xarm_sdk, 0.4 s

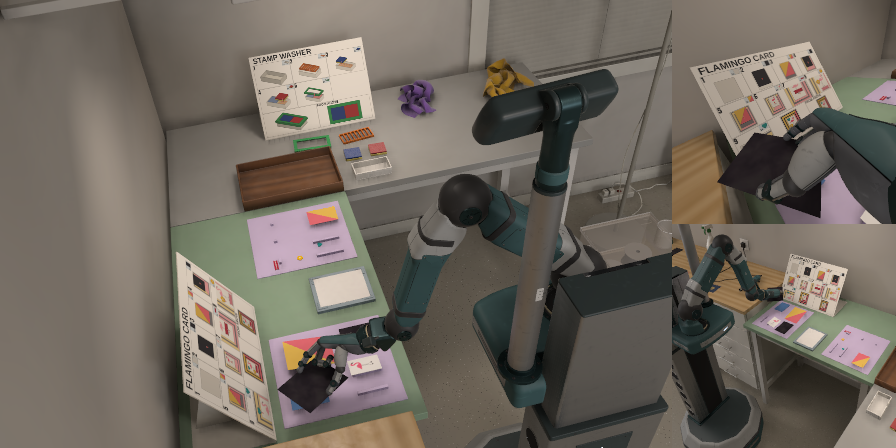R 103 578 116, -46 65 -60, 82 58 0, 52, tips 15 2 125, 16 93 126, 6 45 63. Base. Camera -778 618 1360, 74 -11 -67, -22 -97 -9
arm.set_servo_cartesian([103.3, 578.2, 116.0, 179.8, -53.1, 125.6])
arm.set_gripper_position(461)
arm.move_thumb(15.4, 2.0, 124.7)
arm.move_index(15.7, 93.4, 125.8)
arm.move_middle(6.5, 44.8, 62.7)
base.move(0.0, 0.0, 0.0)

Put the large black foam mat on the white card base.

arm.set_servo_cartesian([122.0, 570.6, 112.8, 179.8, -53.1, 123.6])
arm.set_gripper_position(323)
arm.move_thumb(15.4, 12.9, 125.3)
arm.move_index(15.7, 82.5, 126.6)
arm.move_middle(6.5, 44.3, 63.4)
base.move(0.1, 0.0, 0.0)
